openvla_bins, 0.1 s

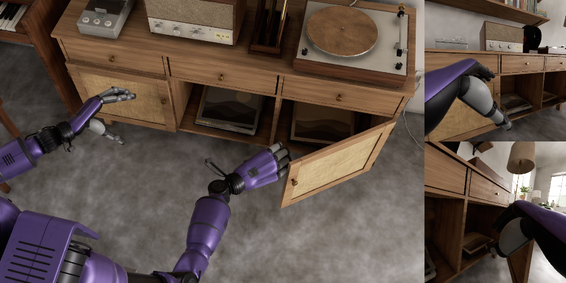R 257 45 1965, 43 -25 87, 76 -42 -50, 55, tips 27 42 218, 36 122 219, 7 123 219, -22 123 212, -48 127 191. L -374 -100 1943, 80 15 58, -21 98 3, 168, tips 26 19 216, 37 -183 218, 7 -183 219, -22 -184 212, -49 -181 180. Camera 2130, -3 -53 -85

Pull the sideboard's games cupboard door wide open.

136 142 119 129 129 129 83 128 128 128 128 128 128 128 128 128 128 128 128 128 128 128 128 128 128 128 128 128 255 128 128 128 128 128 128 128 128 128 128 128 128 128 128 128
